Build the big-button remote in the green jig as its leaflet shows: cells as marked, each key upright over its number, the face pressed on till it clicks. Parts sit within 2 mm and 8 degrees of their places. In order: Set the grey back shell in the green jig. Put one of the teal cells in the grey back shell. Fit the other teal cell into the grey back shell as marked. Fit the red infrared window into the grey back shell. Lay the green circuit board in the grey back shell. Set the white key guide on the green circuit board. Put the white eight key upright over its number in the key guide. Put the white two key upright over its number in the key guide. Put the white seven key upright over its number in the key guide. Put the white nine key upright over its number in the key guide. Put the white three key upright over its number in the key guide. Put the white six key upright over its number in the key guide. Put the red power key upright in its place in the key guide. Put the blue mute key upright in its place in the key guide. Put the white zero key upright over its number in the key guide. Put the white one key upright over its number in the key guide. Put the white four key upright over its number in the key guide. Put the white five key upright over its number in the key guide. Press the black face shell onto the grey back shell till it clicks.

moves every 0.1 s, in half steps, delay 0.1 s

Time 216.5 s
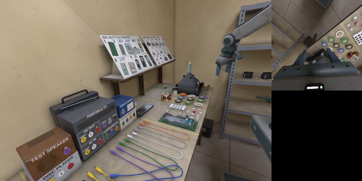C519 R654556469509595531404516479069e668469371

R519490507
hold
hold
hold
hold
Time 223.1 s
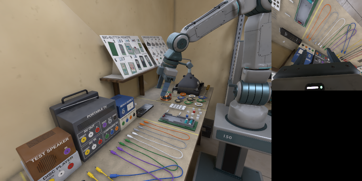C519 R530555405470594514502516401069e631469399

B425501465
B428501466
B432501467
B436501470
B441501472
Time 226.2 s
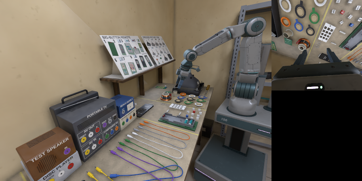C519 R574579477474594520482516403069e671493450

R500546500e500546500
R500546500e500546500
R500544500e500546500
R500542500e501546502
R500540500e503546503
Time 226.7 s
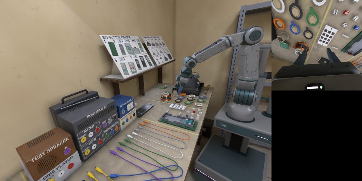C519 R574590477474594520482516403069e671505450

R499536498e505546505
R500524500e505534505
hold
hold
hold
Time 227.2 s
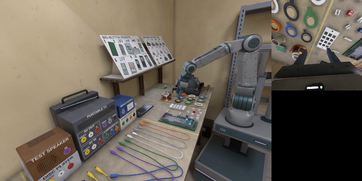C519 R574596477474594520482516403069e671511451

hold
hold
hold
B505500499
B518500497
B535500495
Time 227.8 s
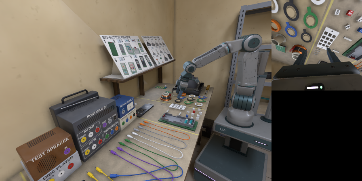C519 R573596476474594520482516403069e670511450

B549500493
B556500492
B556499491
B548499492
B534500495
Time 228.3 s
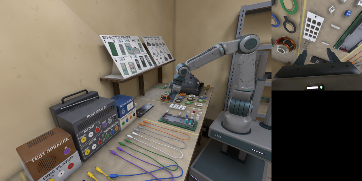C519 R554597462475594521479516403069e651511433

B516500500
hold
hold
hold
hold
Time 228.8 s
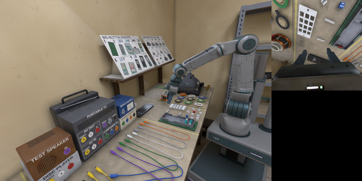C519 R552597459474594521479516403069e648511430

hold
hold
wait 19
R502496514501510504500
R503494532502522508500
R507490562505542517500
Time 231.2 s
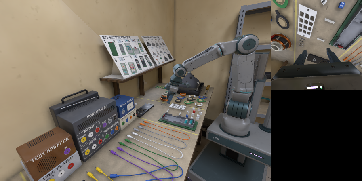C519 R552596461474594523475516405069e648511431

R508488587510558526500
R511484609510572537500
R512484621508578543500
R513484625506578550500
R513484625505576555500
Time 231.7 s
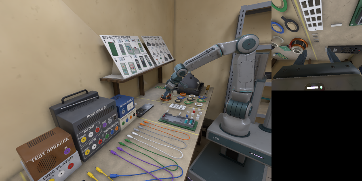C519 R554593486468583545425507434069e651511433

R511486626502574558500
R509486626498572559500
R508492623492570559500
R508496621485568556500
R508500621481566557500
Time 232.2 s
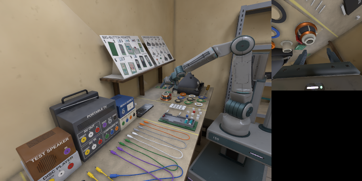C519 R558590516466568565408463489069e638512428

R508500621479564558500
R508502621477564559500
R508504623477564559500
R506510623475562559500
R507514619474560562500
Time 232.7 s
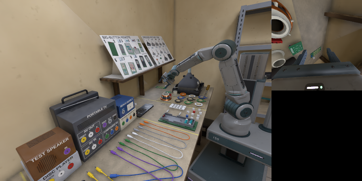C519 R560591546470565570445428543069e619518438

R509520618468558563500
R506526615464554562500
R505534613457550562500
R504544607453546561500
R504554601446542559500
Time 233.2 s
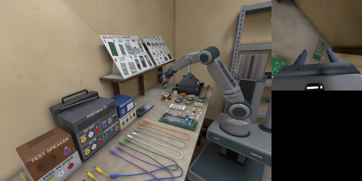C519 R562597574467569564513436576069e616528465

R502560595443538556500
R500560587442534552500
R499556575447530546500
R499542554459520532500
R501530531476512519500
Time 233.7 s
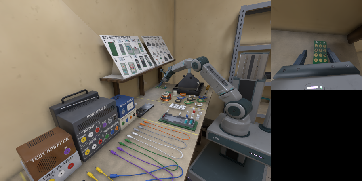C519 R563611597451576542556491582069e619548492

R498512513490504509500
R499506504497502503500
hold
hold
R499498498
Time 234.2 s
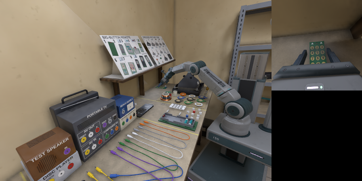C519 R563614599448577538559500580069e619551495

R501500498
R503502497
R508508498
R510512497
R508514498
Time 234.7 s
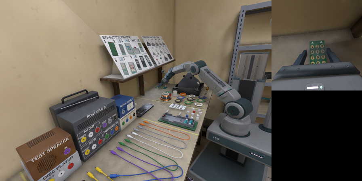C519 R564615599448577538559500581069e620550495

R504512499
hold
R500504500
hold
hold
R500500500500500500488
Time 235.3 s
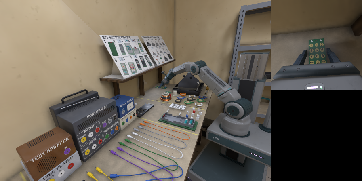C519 R564617599448577538559500581069e620550495

hold
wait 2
R502496499
R502490499
R500482500
R500476500
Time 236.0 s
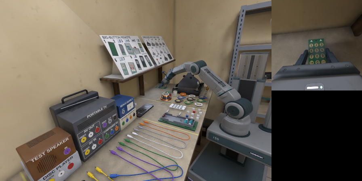C519 R564616599448577538559500581061e620550495

R499476496504496499500
R499474488513490494500
R496468470528478488500e520454467
R494450450544462481500e533430447
R493436433559448473500
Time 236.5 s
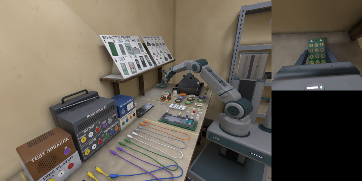C519 R564609595448574542550486585061e624541488

R491430424567442466500
R489434418570440461500
R492440415569442457500
R491450411566442454500
R491458409561442451500
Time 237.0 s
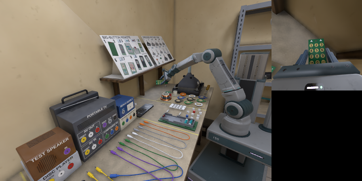C519 R562593576446562556495431572061e635524470

R492464409558444450500
R494470408556444449500
R494476406555444447500
R493482404553444445500
R493486402551444446500
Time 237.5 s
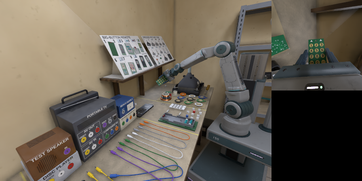C519 R560585553444558560438423516061e643516452

R493488402549444446500
R493490404547444447500
R493492404547444447500
R495494404547442447500
R495496404547442447500
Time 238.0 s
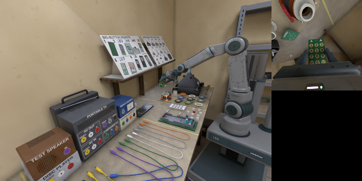C519 R558583528443559557418466454061e647512435

R494498408548442449500
R492502409548442449500
R495504410548440449500
R496506412546440449500
R494508414546440451500
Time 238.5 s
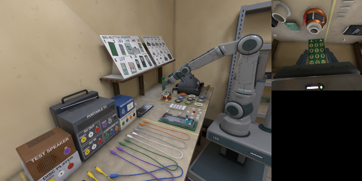C519 R556583505443562554451526417061e652511421

R495514416546438451500e518504462
R495518418546438451500
R495520418544438452500
R495524418545436454500
R495526416545434454500
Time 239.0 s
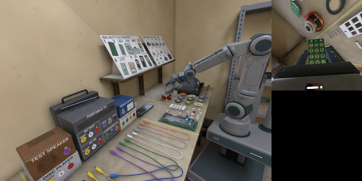C519 R555587484443566548515567427061e657512413

R495528416547434453500
R492528415547434455500
R494532414546434456500
R494532414546434456500
R494534414546432458500
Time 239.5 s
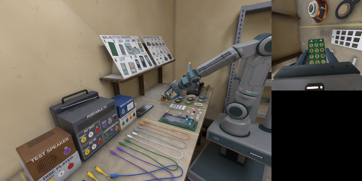C519 R553594463444570544571568482061e660512412

R494534414546432458500
R494534414544432458500
R494536412544430458500
R494536414543430461500e476496517
R495534416543432463500e468498520
